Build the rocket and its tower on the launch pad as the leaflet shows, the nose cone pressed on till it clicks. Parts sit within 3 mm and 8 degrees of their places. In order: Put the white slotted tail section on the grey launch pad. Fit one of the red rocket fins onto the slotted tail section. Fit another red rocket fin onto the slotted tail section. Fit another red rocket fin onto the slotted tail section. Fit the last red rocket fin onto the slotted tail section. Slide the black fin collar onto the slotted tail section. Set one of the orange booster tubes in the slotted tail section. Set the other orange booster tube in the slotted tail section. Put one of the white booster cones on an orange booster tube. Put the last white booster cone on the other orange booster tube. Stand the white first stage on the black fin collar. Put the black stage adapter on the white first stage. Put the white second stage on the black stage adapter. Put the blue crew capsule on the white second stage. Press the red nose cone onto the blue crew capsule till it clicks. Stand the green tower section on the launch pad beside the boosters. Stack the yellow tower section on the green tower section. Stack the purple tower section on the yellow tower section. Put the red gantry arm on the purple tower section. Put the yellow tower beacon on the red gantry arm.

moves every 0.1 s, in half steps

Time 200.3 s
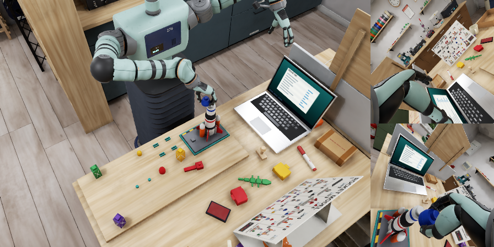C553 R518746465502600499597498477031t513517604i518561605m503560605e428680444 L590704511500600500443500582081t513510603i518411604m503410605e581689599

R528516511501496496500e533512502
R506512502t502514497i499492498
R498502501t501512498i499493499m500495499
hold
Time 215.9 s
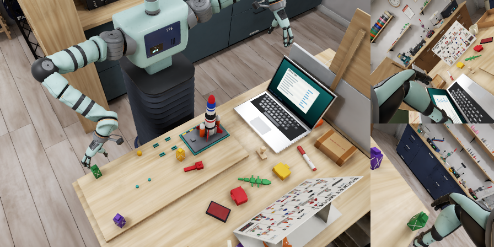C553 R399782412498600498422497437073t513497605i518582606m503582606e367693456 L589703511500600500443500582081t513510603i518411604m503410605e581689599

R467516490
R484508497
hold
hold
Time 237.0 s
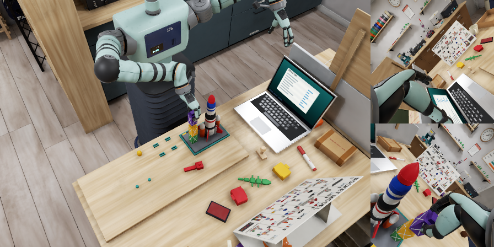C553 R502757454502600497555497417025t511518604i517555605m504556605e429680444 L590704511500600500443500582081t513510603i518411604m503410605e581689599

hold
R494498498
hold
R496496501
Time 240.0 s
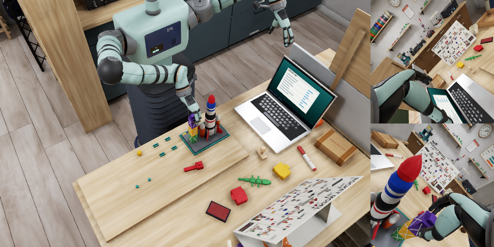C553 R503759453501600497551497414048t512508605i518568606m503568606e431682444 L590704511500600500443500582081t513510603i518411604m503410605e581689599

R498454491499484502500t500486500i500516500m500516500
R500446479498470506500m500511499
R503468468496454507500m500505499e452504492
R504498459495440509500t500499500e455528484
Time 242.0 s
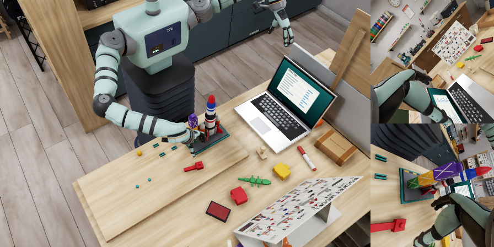C553 R507778426530593477542509590072t512497605i518581606m503581605e419719437 L590704511500600500443500582081t513510603i518411604m503410605e581689599

R498528485492446491500e538532507
R498530485492448491500e543526509
R498532487494450492500e548534512
R498534485494450492500e555546519
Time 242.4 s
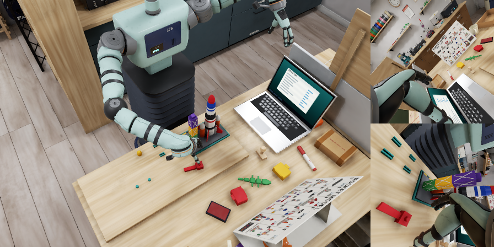C553 R507785422543589488504511599072t512497605i518581606m503581605e427727439 L590704511500600500443500582081t513510603i518411604m503410605e581688599

R500536487496454493500e560548524
R499540489497464495500e563538527
R498534493497478497500e547528523
R496522499496490499500e527518514
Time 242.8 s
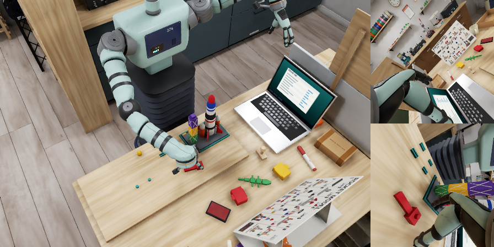C553 R508794421549587498480513597072t512497605i518581606m503581605e439736444 L590704511500600500443500582081t513510603i518411604m503410605e581689599

R496510501498496499500
hold
hold
hold
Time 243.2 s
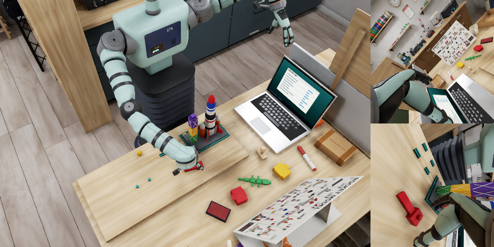C553 R507795421549587499480513597072t512497605i518581606m503581605e440737445 L590704511500600500443500582081t513510603i518411604m503410605e581689599

R498512499498498499500t500501500i500498500m500497500
R496526499t500507500i500493500m500491500
R496530501500498500500t500511500i500489500m500488500
R495530503t500510500i500490500m500488500
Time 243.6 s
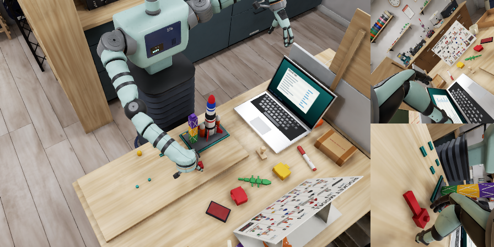C553 R507801420549587499478513597055t512505605i518573606m503572605e444738447 L590704511500600500443500582081t513510603i518411604m503410605e581689599

R497522503t500509500i500490500m500488500
R498514501t500509500i500489500m500488500
Rt500509500i500488500m500488500
R497498503t500509500m500495500
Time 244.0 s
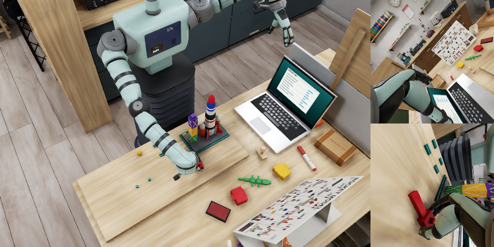C553 R507804420549587499478513597031t512515605i518560606m504557605e447740450 L590704511500600500443500582081t513510603i518411604m503410605e581689599

Rt500510500i500493500m500495500
Rt501504499i500496499m500498499
Rt501513497i500490497m500494498
Rt502522492i500484494m500491496
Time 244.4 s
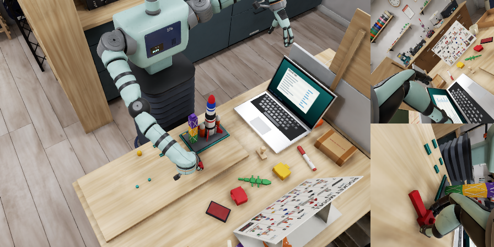C553 R507804420549587499478513597026t513518605i518556605m503556605e447740449 L590704511500600500443500582081t513510603i518411604m503410605e581689599

R495496503t502524492
Rt502526492i499482494m500489497
hold
Rt503526492
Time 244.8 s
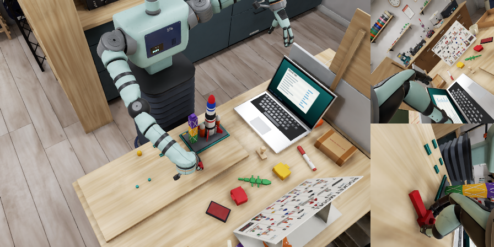C553 R507804420549587499478513597025t512518604i518555605m503555605e447740449 L590704511500600500443500582081t513510603i518411604m503410605e581689599

Ri499484494
Rt503524493i499485495m501491497
R495488503t502522494i499487496m501492497
R495472503t502521494
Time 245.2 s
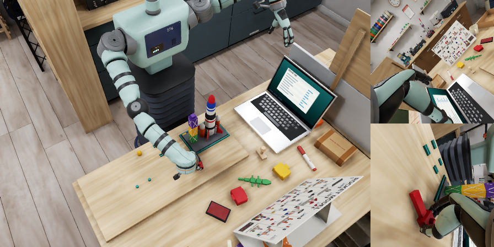C553 R507803420549587499478514597025t513518604i517555605m503555606e446740449 L590704511500600500443500582081t513510603i518411604m503410605e581689599

R493454504500510500500t501520495i500488496m500493497
R488440507500526500500
R480436511501538498500i500487496
R477442514501546498500
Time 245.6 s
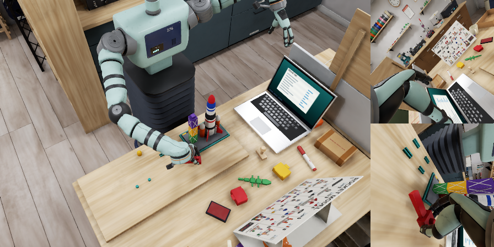C553 R505791421547587487500515599025t512517605i518555605m503555605e429738442 L590704511500600500443500582081t513510603i518411604m503410605e581689599

R478448512502550499500t502522494m501492497
R479454513502550499500
R479460513502550499500t502523493i499486495
R479462513502550499500t502524493m500491496
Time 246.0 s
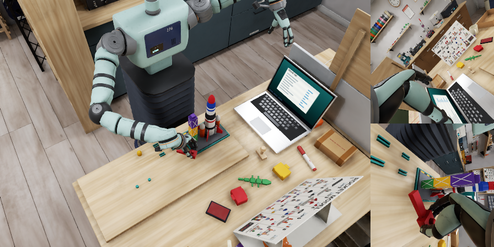C553 R500781423539587471538514592025t512518604i518555605m504555605e411734440 L590704511500600500443500582081t513510603i518411604m503410605e581689599

R479462515501550498500
R479462515501550498500i499485495
R479462515500550500500
R478462516500548500500
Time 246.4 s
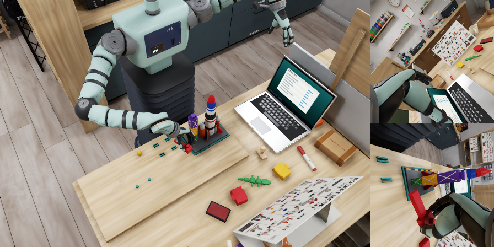C553 R495773426525587457570514570025t512517604i519555605m503555605e400727439 L590704511500600500443500582081t513510603i518411604m503410605e581689599

R480462517502548499500
R481464515502550499500
R482464518502550501500
R484464520502550501500
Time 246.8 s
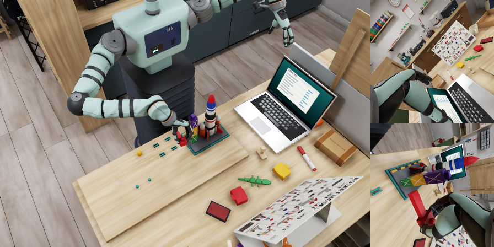C553 R491766429508587452591514539025t512517604i519555605m503555605e395719439 L590704511500600500443500582081t513510603i518411604m503410605e581689599

R485462521500550500500
R486462519500550500500
R489462522500550500500t502523494i498486496
R495462524500552500500
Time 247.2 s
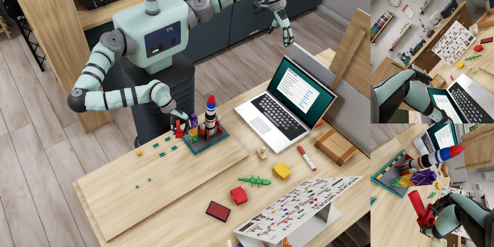C553 R488758433489587452599513502025t512517605i518555606m503554605e397714439 L590704511500600500443500582081t513510603i518411604m503410605e581689599

R499464525500552500500
R502466528502550501500t502522494i500487495
R508466530502550501500t502521494m501492497
R514468529500550500500t502520495i500488496m501493497
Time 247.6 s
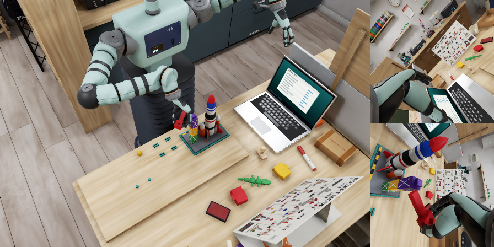C553 R488751439472587460593513464025t512517605i518555605m504554605e408707437 L590704511500600500443500582081t513510603i518411604m503410605e581689599

R519472529500552500500
R520474529500552500500t502522494i499487496m500492497
R525478528500550500500
R531482530500550500500
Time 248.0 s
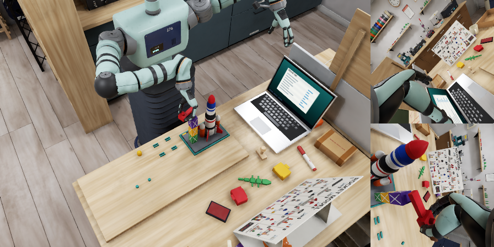C553 R494746446459587474572513432025t513517605i518555606m504555605e426695439 L590704511500600500443500582081t513510603i518411604m503410605e581689599

R536490534500548500500
R542504535500546500500
R535516529500536500500
R520522516501520498500
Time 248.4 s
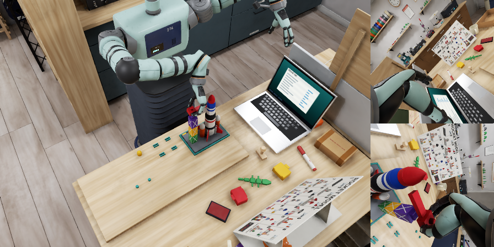C553 R502748453452587487548514413025t513518605i518555606m504555605e445686447 L590704512500600500443500582081t513510603i518411604m503410605e581689599

R504520507501508498500
R498508501
R496500501
hold
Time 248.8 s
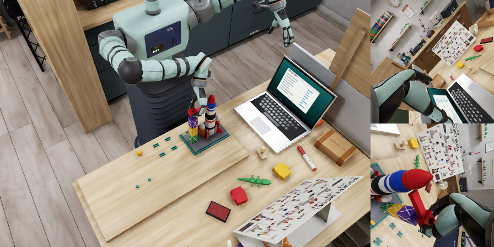C553 R502751453452587488546514412025t513518605i518555606m504555605e447687448 L590704511500600500443500582081t513510603i518411604m503410605e581689599

hold
R499498502499494498500
R498498501495486490500
R496500501493486488500
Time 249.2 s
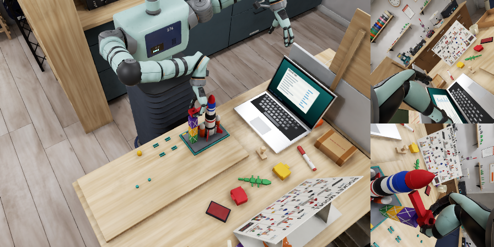C553 R503751454457589483552509415025t513518605i518555606m504555605e446688447 L590704511500600500443500582081t513510603i518411604m503410605e581689599

R496502501
R496504501500498500500
R498504501
R498506499
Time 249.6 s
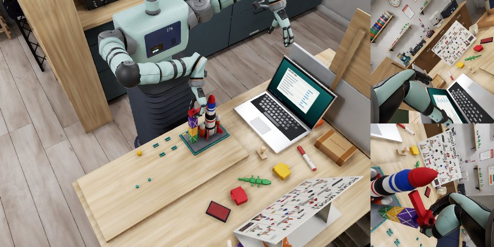C553 R503753453458589482554508416025t513518605i518555606m504555605e445689446 L590704511500600500443500582081t513510603i518411604m503410605e581689599

R498506499
R496506501
R494506498
R494506498
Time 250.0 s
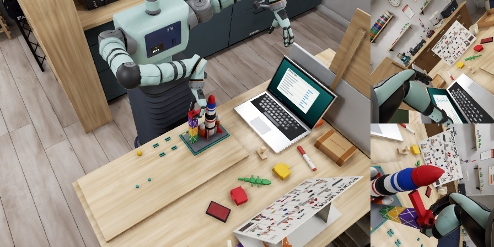C553 R502755453458589482554508416025t513518605i518555606m504555605e445691446 L590704511500600500443500582081t513510603i518411604m503410605e581689599

R496506501
R498504501
hold
hold
hold
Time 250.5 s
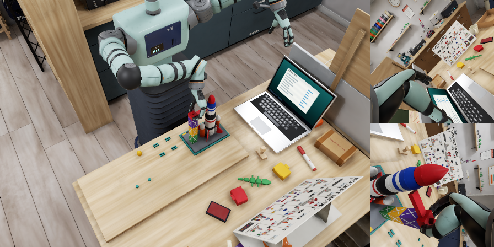C553 R503756453458589482554508416025t513518605i518555606m504555605e445691446 L590704511500600500443500582081t513510603i518411604m503410605e581689599

R496496501t502517496i499489497m500493498
Rt501506499i500496499m500498499
Rt500499500i500501500m500501500
R498496501t500499500i500501500
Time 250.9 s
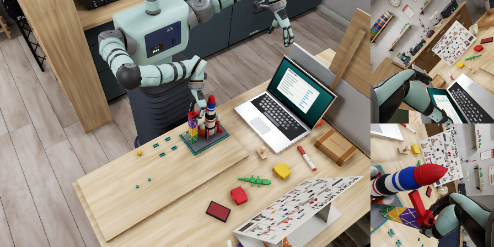C553 R502755453458589482554508416027t513516605i518556606m504555605e445691446 L590704511500600500443500582081t513510603i518411604m503410605e581689599

Rt500499500i500502500m500502500
Rt500498500i500502500m500502500
R496494501t500495500i500507500m500507500
R496484501t500491500i500512500m500512500e498500499
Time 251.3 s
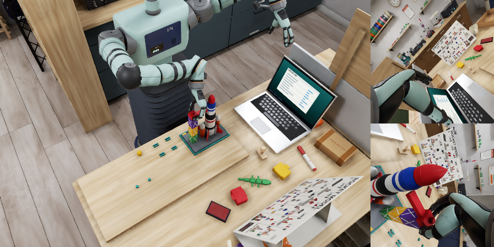C553 R502755453458589482554508416033t513514605i518559606m504559605e445691446 L590704511500600500443500582081t513510603i518411604m503410605e581689599

R492476500t500487500i500516500m500516500
R465486492501500498500t500488500i500515500m500515500
R434502484504500495500t500493500
R408530479507502490500i500504499
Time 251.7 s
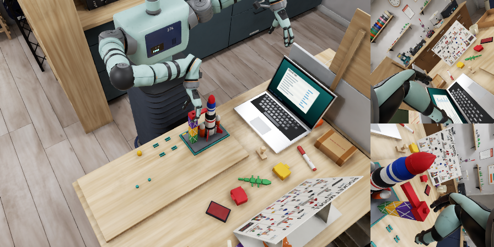C553 R496753451460590483554508416064t513501605i518577606m504576606e437690443 L590704511500600500443500582081t513510603i518411604m503410605e581689599

R392554476510502486500e379556464
R389566475510500480500e359572474
R390572475509496476500
R394576477508492473500
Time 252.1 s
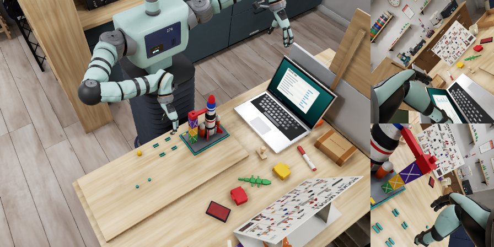C553 R472768446474596490556506418066t513500605i518578605m504578606e406704437 L589704511500600500443500582081t513510603i518411604m503410605e581689599

R397572475506492473500
R397576475508494473500
R399578476508492473500
R411572477504492478500
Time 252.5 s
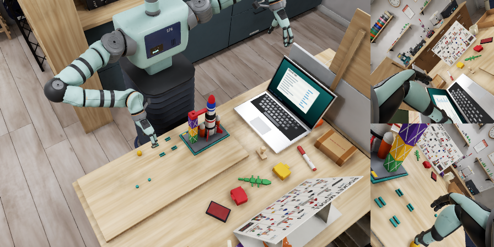C553 R451785440495600495562499421066t513500605i518578605m504578606e371710450 L589703511500600500443500582081t513510603i518411604m503410605e581689599

R426560482503496484500
R450544487503498490500
R473528492
R488512498
